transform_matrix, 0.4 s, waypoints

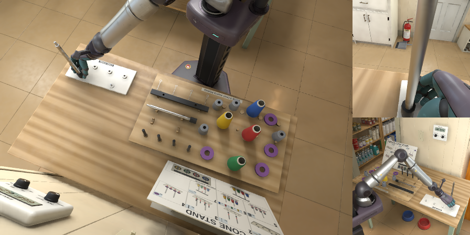R 656 -303 44, 49 6 -87, 11 -99 0, 38, tips 15 20 124, 21 74 126, 4 73 125, -12 73 121, -28 76 109. Base. Camera 764 361 871, -27 -20 -94, -65 76 2
matrix: 0.865 0.111 0.490 0.656 0.094 -0.994 0.059 -0.303 0.493 -0.005 -0.870 0.044; gripper: 0.038; thumb: 0.015 0.020 0.124; index: 0.021 0.074 0.126; middle: 0.004 0.073 0.125; ring: -0.012 0.073 0.121; little: -0.028 0.076 0.109
base: 0.000 0.000 0.000

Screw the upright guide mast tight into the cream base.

matrix: 0.725 0.550 0.414 0.656 0.476 -0.835 0.277 -0.304 0.498 -0.004 -0.867 0.044; thumb: 0.015 0.020 0.125; middle: 0.004 0.074 0.125; little: -0.028 0.075 0.109
